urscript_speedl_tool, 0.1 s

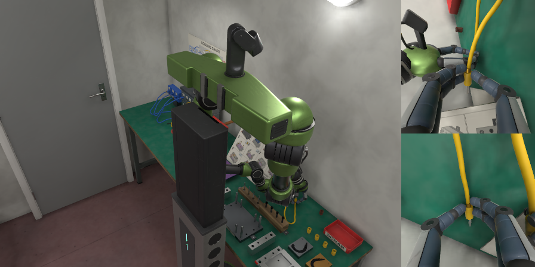R 520 1310 1211, 0 100 -2, -95 1 32, 8, tips 0 -12 145, 12 11 147, -12 14 147. L 442 1260 1227, 89 45 -3, -45 89 5, 8, tips 0 13 144, 12 -11 146, -12 -13 147. Base. Camera 2150, 0 57 82, 100 1 0

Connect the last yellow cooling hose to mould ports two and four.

speedl(in_tool([0.001, -0.003, -0.052, 0.00, 0.00, 0.00]), a=5) # right
rq_move(255) # right
set_thumb([0.000, 0.000, 0.000]) # right
set_index([0.000, 0.000, 0.000]) # right
set_middle([0.000, 0.000, 0.000]) # right
speedl(in_tool([-0.002, -0.049, -0.027, 0.00, 0.00, 0.00]), a=5) # left
rq_move(255) # left
set_thumb([0.000, 0.000, 0.000]) # left
set_index([0.000, 0.000, 0.000]) # left
set_middle([0.000, 0.000, 0.000]) # left
set_base([0.000, 0.000, 0.00])
